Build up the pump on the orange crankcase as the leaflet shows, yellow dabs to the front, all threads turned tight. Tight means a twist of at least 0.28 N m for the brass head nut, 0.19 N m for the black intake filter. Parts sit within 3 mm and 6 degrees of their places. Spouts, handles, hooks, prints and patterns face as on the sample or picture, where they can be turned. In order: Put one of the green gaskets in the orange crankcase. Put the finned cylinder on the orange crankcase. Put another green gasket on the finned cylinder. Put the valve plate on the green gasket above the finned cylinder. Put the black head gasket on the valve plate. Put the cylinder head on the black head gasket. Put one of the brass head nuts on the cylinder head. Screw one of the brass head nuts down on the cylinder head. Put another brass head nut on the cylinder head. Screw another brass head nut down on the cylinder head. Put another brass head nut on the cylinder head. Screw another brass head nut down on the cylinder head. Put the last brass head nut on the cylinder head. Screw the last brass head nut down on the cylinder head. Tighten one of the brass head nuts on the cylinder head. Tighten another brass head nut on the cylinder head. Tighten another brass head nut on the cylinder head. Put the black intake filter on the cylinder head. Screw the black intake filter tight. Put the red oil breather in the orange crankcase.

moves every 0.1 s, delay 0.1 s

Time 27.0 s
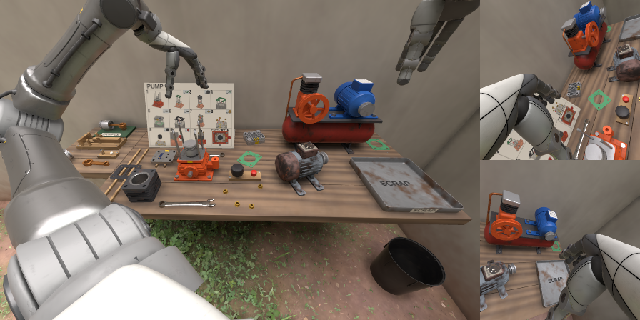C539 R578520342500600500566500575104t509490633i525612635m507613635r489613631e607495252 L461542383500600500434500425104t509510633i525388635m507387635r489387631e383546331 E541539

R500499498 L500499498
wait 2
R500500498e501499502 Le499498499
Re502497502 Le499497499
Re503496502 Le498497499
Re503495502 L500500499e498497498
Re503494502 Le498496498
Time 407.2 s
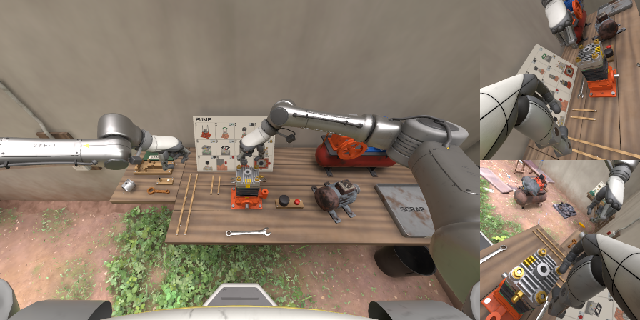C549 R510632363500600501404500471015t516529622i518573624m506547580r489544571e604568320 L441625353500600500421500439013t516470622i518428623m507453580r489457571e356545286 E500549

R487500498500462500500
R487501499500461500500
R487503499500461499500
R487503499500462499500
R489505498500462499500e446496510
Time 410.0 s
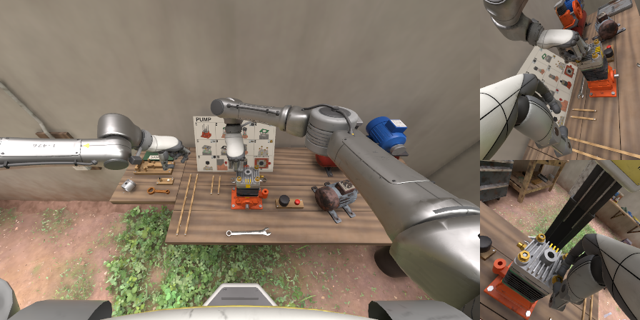C549 R498640363501600500502500400002t517537622i519565624m506546580r489544571e555568332 L441625353500600500421500439013t516470622i518428623m507453580r489457571e357545286 E500549

R502499498500517500500t504532483i507470478m501500496r500500497
R502499499500519501500t504535480i507469476r500500497
R502499499500520501500t505536480i508468476m500500497r500500497e515500500
R502499499500520501500t505536480m500500497r500500497
R502499498500520500500t504535480m500500497r500500497
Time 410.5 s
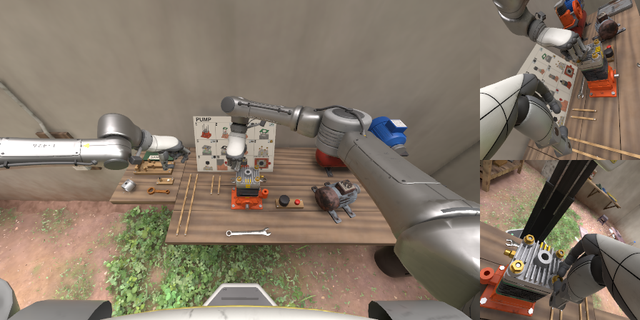C549 R498641363500600500472500404000t518539622i519564623m507547575r489544567e562569332 L441625353500600500421500439013t516470622i518428623m507453580r489457571e357545286 E500549

R502499498500520500500t505535479m500500497r500501497
R501499498500519500500t505535479i508467475m500500497r500501497
R501499498500519500500t505535479m500500497r500501497
R502499498500519501500t505535479m500500497
R502499497500520501500t505535479m500501498r500501498e520500497
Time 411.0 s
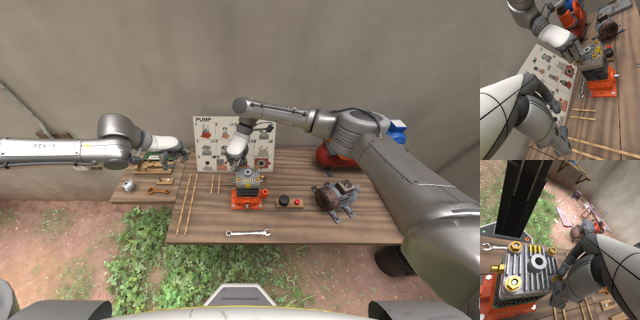C549 R498640363501600500441500419000t518539622i519564623m507547570r489545562e572569330 L441625353500600500421500439013t516470622i518428623m507453580r489457571e357545285 E500549

R501499497500520500500t504535479m500501498
R501499497500519500500t505535479m500502499r500502499
R501499497500519501500t505535479
R501499497500519501500t504535479
R501499497500520500500t504535479
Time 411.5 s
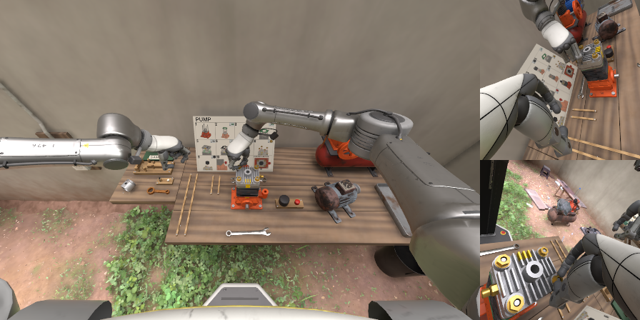C549 R498640363500600500417500444001t518539622i519564623m507549568r489547560e583569328 L441625353500600500421500439013t516470622i518428623m507453580r489457571e357544285 E500549

R501499497500520500500t504535479
R501499497501518500500t504535479e514496496
R501499497501512501500t504535479
Rt504535479
Rt504535479
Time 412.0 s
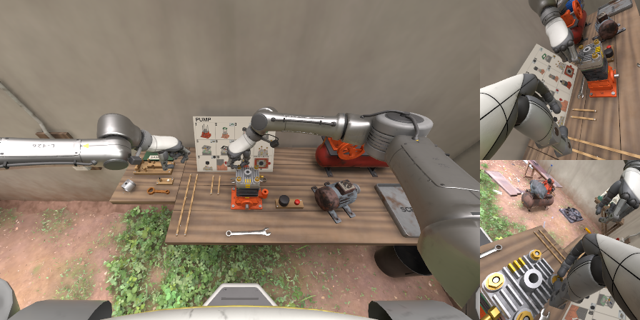C549 R499640363500600500405500470001t518539622i519564623m507549568r489547560e591568326 L441625353500600500421500439013t516470622i518428623m507453580r489457571e356544285 E500549

Rt504535479
R500499497500499500500t503527486i506473483
Rt501510496i502490495
Rt500499500i500501500
R501499497500499500500
R501499498500498500500i500501500
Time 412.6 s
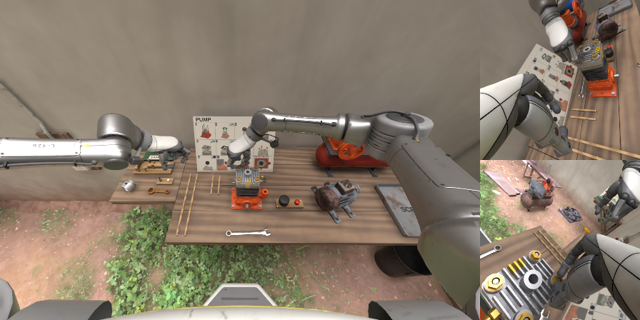C549 R498640363500600500405500469003t517537622i519564623m507549568r489547560e591568326 L441625353500600500421500439013t516470622i518428623m507453580r489457571e356544285 E500549

R501496498500496500500t500500499i500501500
R501493499500491500500t500498500i500503500
R501495499500476500500t499494500i499505500m500499503r500499503
R500498499500461500500t499495500i499503500m500499506r500497506
R499501499500452500500i499502500m500500506r500497507e447502513
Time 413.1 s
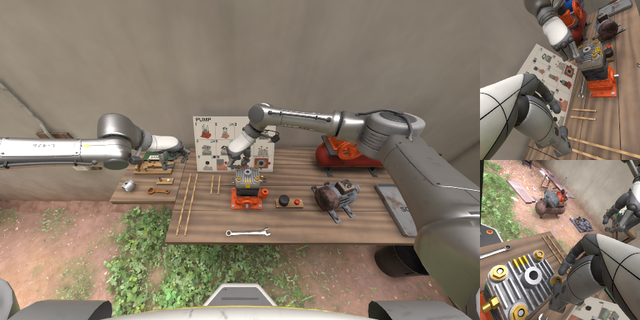C549 R499639363500600500415500448009t517533622i518569623m507548570r489546562e588568327 L441625353500600500421500439013t516470622i518428623m507453580r489457571e356545286 E500549

R499501499500450499500m499500507r500498507
R500501498500450499500m499499506
R500500497500449499500m500500502r500500503
R501500498500450499500m500500502e445495502
R501500498500453499500m500500502r500500501
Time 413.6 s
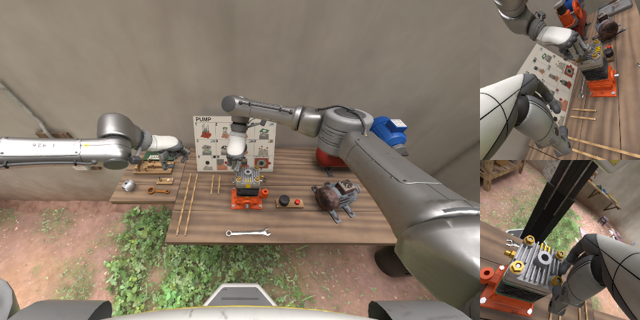C549 R498640363499600500485500401011t517531622i518570624m507547578r489544570e563569332 L441625353500600500421500439013t516470622i518428623m507453580r489457571e357544285 E500549

R501500498500470499500m500500502
R501500498501487499500
R502499499501497499500m500500501
hold
R501499499500502500500t500501500i500498500
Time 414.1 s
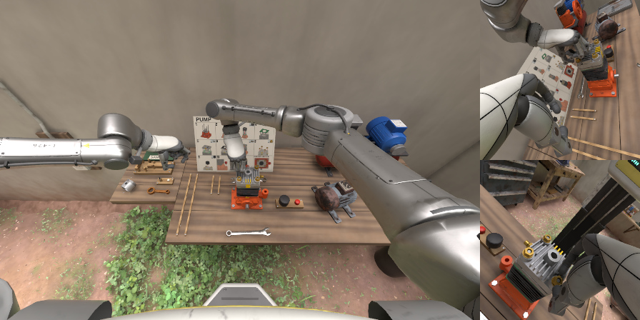C549 R498640363500600500521500402011t517531622i518570624m507547580r489543571e552567332 L441625353500600500421500439013t516470622i518428623m507453580r489457571e357545286 E500549

R501499499500508500500t501504500i501495500
R501500499500515500500
R502500499500519500500t501504500i501495500
R502500499501518500500t501504500i500495500
R502499499500512500500t501504500i499500500e505499500
